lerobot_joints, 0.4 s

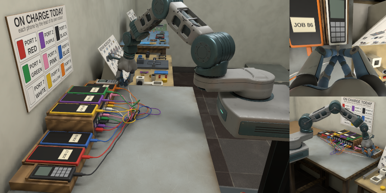R joints -10 54 54 78 -2 33 90, 616 -345 41, 21 -17 -96, -69 -73 -2, 8, tips 0 -16 157, 17 0 157, 0 11 159, -12 0 159. Torso joints 597. Base. Camera 359 862 530, 11 -90 -42, -99 -12 0
{"j1.pos": -9.9, "j2.pos": 54.3, "j3.pos": 53.7, "j4.pos": 77.7, "j5.pos": -1.6, "j6.pos": 32.9, "j7.pos": 90.3, "grip.pos": 5, "thumb_x.pos": 0.0, "thumb_y.pos": -16.1, "thumb_z.pos": 157.2, "index_x.pos": 16.8, "index_y.pos": 0.0, "index_z.pos": 156.7, "middle_x.pos": 0.0, "middle_y.pos": 10.9, "middle_z.pos": 159.2, "ring_x.pos": -12.0, "ring_y.pos": 0.0, "ring_z.pos": 159.1, "t1.pos": 597.5, "forward.pos": 0.0, "left.pos": 0.0, "turn_left.pos": 0.0}

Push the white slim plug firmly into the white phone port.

{"j1.pos": -9.4, "j2.pos": 53.4, "j3.pos": 54.3, "j4.pos": 76.7, "j5.pos": -1.5, "j6.pos": 33.3, "j7.pos": 90.6, "grip.pos": 0, "thumb_x.pos": 0.0, "thumb_y.pos": 9.0, "thumb_z.pos": 141.7, "index_x.pos": -17.7, "index_y.pos": 0.0, "index_z.pos": 132.2, "middle_x.pos": 0.0, "middle_y.pos": -28.3, "middle_z.pos": 128.5, "ring_x.pos": 27.9, "ring_y.pos": 0.0, "ring_z.pos": 128.3, "t1.pos": 597.5, "forward.pos": 0.0, "left.pos": 0.0, "turn_left.pos": 0.0}
